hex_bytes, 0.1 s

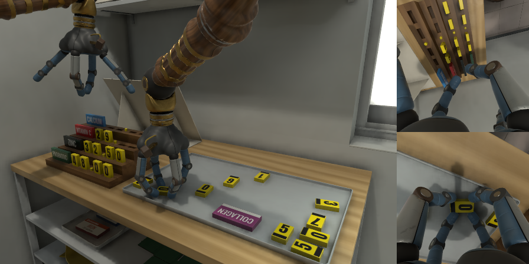R -95 356 684, 0 100 0, -53 0 85, 43, tips 0 -33 177, 31 -2 177, -2 30 177, -30 2 177. L -353 110 866, -14 99 1, -5 1 -100, 20, tips 0 20 179, 145 0 157, 0 -20 179, -146 0 157. Base. Camera 377, -1 28 96, 100 2 0

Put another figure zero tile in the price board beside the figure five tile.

8077F97D3800800800DAB8008008008008008008008008008008008008B388C7CA81A8E8706E4D800800800800800800800800800800800800800800800
